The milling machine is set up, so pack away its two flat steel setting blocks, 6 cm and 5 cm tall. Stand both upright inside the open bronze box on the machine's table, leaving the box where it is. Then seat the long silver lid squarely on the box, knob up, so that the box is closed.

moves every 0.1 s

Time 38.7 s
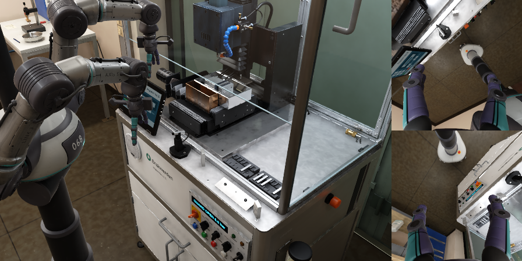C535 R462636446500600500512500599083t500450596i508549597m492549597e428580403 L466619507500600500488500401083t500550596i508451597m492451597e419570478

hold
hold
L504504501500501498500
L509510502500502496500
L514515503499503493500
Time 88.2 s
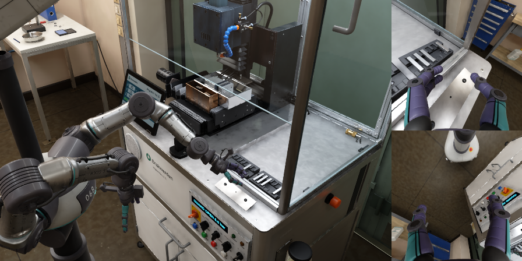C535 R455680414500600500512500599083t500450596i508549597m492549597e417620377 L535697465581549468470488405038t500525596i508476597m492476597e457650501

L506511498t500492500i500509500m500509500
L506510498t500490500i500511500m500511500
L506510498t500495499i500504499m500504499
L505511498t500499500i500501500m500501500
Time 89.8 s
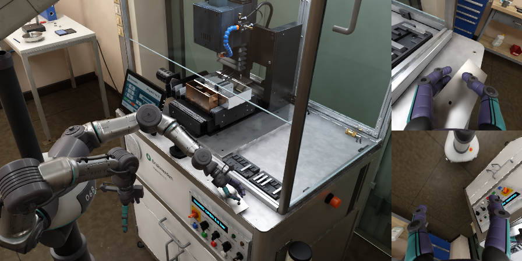C535 R455680414500600500512500599083t500450596i508549597m492549597e417620377 L533709458569549447445488418014t500513596i508488597m492487597e459664506

L491501494500513500500
L492501495499512500500
L494500496499508500500
L497500499500504500500
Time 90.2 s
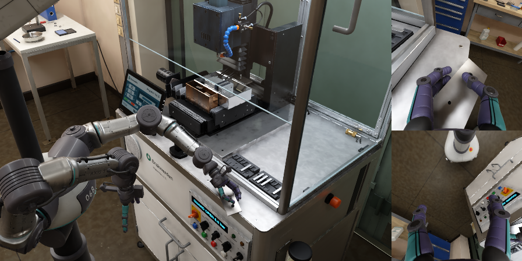C535 R455680414500600500512500599083t500450596i508549597m492549597e417620377 L529710456559548435432488428014t500513596i508488597m492487597e459667508

hold
L500499500
hold
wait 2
L504497501500499500500t500504500i500497500m500497500
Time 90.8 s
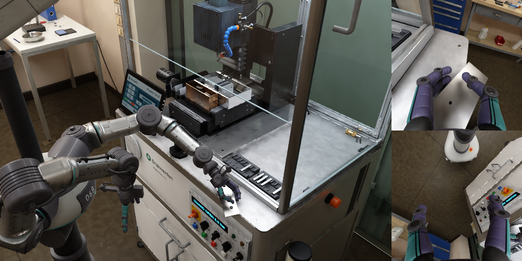C535 R455680414500600500512500599083t500450596i508549597m492549597e417620377 L529710456558549435431488429014t500513596i508488597m492487597e459667508

L508492501500498500500t500506500i500494500m500494500
L506485500500494500500
L501479498501490499500
L496481497503487498500
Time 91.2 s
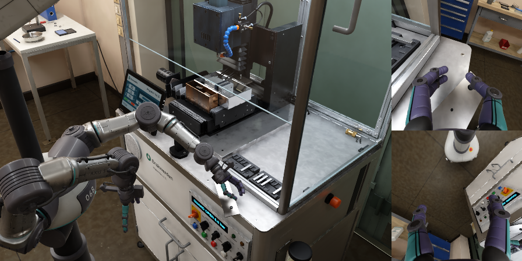C535 R455680414500600500512500599083t500450596i508549597m492549597e417620377 L531704456564548440437488423025t500518596i508482597m492482597e459661506

L493487496505485497500
L492491495506484496500
L491492495506484496500
L491493495507484495500
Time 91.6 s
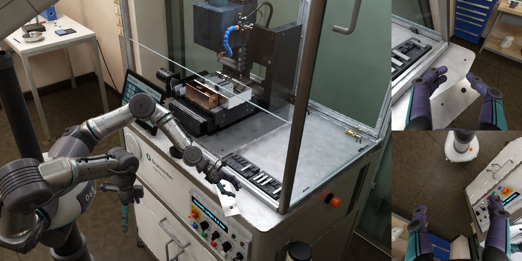C535 R455680414500600500512500599083t500450596i508549597m492549597e417620377 L528699454578549461457498410026t500519596i508482597m492481597e457648499

L491495496509486495500
L490498497512490495500e494482466
L490501498515494495500e494486468
L490502498517497495500
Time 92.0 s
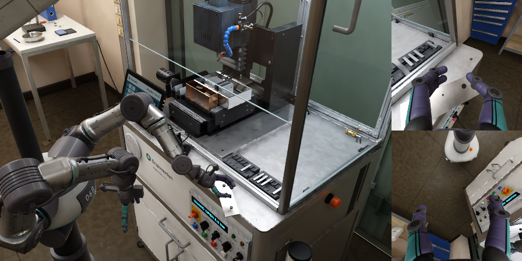C535 R455680414500600500512500599083t500450596i508549597m492549597e417620377 L524698453587547483472518406026t500519596i508482597m492481597e454640485

L491504499517499495500
L491504499517500495500
L491504499517500496500
L490504499517500496500
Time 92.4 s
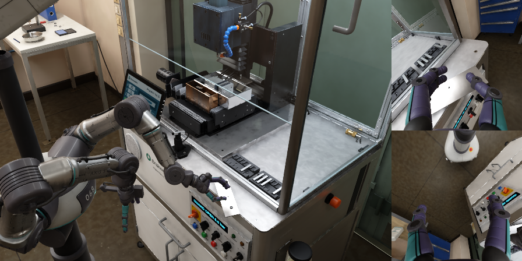C535 R455680414500600500512500599083t500450596i508549597m492549597e417620377 L520700453590542496476544414026t500519596i508482597m492481597e452639474

L490504499517500496500
L491504500517500495500e496504482
L491505499517499495500e499506488
L491505499517499496500e500506490
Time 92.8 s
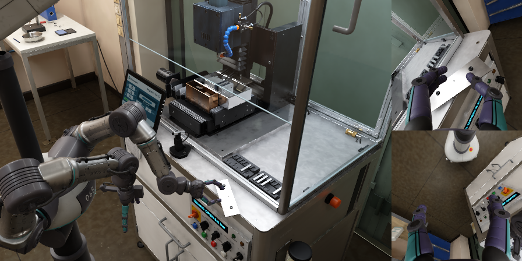C535 R455680414500600500512500599083t500450596i508549597m492549597e417620377 L516702453593535507480567428026t500519596i508482597m492481597e450640467

L490504499517500496500e501507491
L490504499517500495500e502508492
L491505500517500495500e503509493
L492505500517500496500e503510494
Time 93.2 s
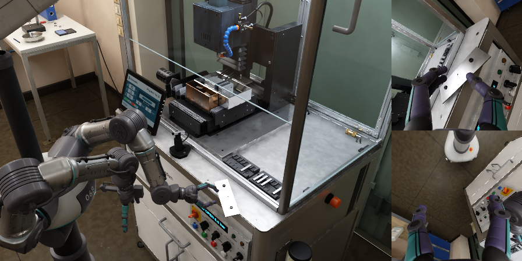C535 R455680414500600500512500599083t500450596i508549597m492549597e417620377 L512703453595527515485583446026t500519596i508482597m492481597e451644463

L492506500517500496500e503512494
L494508500517500495500e505515495
L497509500516500495500e507518496
L500511500517499496500e507520496
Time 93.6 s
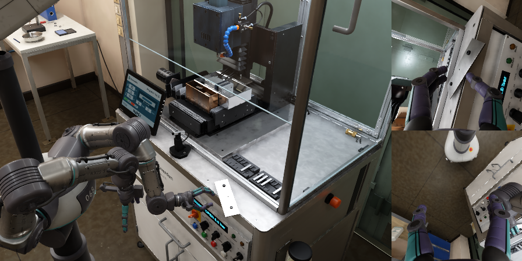C535 R455680414500600500512500599083t500450596i508549597m492549597e417620377 L509707453597514521492596472026t500519596i508482597m492481597e453650461

L502514501517499496500e508525497
L504515501516500496500e508525500
L504513501514500496500e507524501
L503508501509500497500e505516503
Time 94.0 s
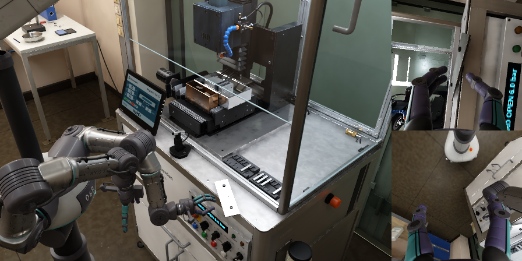C535 R455680414500600500512500599083t500450596i508549597m492549597e417620377 L511713454597502524499600496026t500519596i508482597m492481597e457661460

L501504501504500499500e503508503
Le502503503
hold
hold
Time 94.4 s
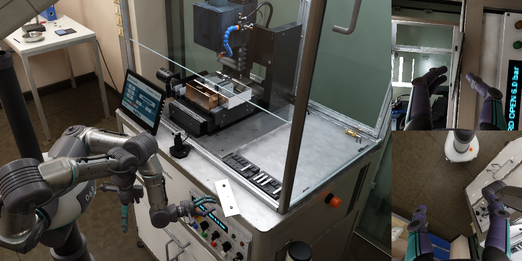C535 R455680414500600500512500599083t500450596i508549597m492549597e417620377 L511714454597500524500600500026t500519596i508482597m492481597e458663461

hold
hold
L505500501
L511500503e503504505
L512500504e505506509
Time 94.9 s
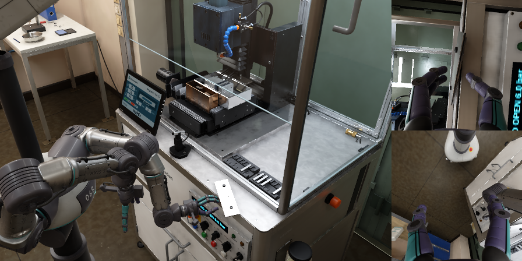C535 R455680414500600500512500599083t500450596i508549597m492549597e417620377 L514714455597500524500600500026t500519596i508482597m492481597e458663462

L512501504e505507509
L512501504
L510500503500499500500
L506500502
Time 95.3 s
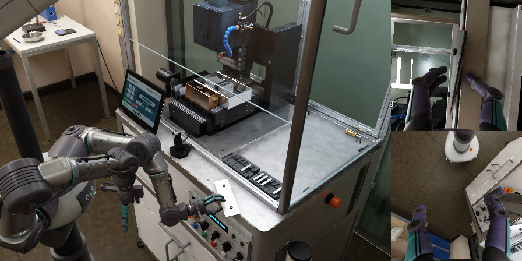C535 R455680414500600500512500599083t500450596i508549597m492549597e417620377 L519715456597500525500600500026t500519596i508482597m492481597e460666465

L503500501
hold
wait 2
Lt500497500i500504500m500504500
Lt500495500i500505500m500506500
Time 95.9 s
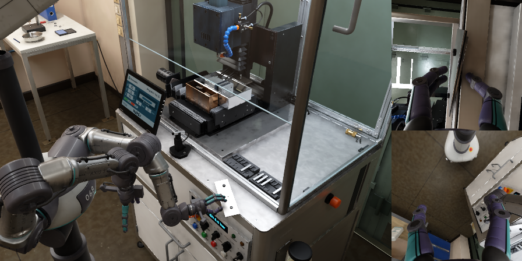C535 R455680414500600500512500599083t500450596i508549597m492549597e417620377 L520715456597500525500600500023t500517596i508483597m492483597e460666465

Li500505500m500506500
Lt500495500i500505500m500506500
Lt500495500i500505500m500506500
Lt500495500i500505500m500506499
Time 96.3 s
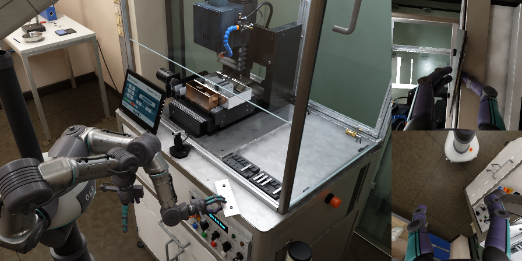C535 R455680414500600500512500599083t500450596i508549597m492549597e417620377 L520715456597500525500600500010t500511596i508489597m492490597e460666465

Lt500495500i500505500m500506499
Lt500495500i500505500m500506500
Lt500495500i500505500m500501500
Lt500501500i500506500
